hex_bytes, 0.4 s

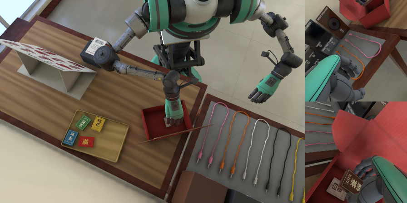R 133 851 233, 0 100 1, 24 1 -97, 47, tips 16 15 124, 21 77 125, 4 77 125, -13 72 121, -28 73 110. L 547 865 352, 0 99 -12, 68 9 73, 35, tips 15 -22 124, 21 -72 125, 4 -72 125, -12 -72 121, -27 -74 109. Base. Camera 975, 3 94 34, 100 -3 0

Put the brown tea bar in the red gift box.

7FC7EFB80800800800A99800800800800800800800800800800800800800800800800800800800800800A33800800800800800800800800800800800800800800800800800800
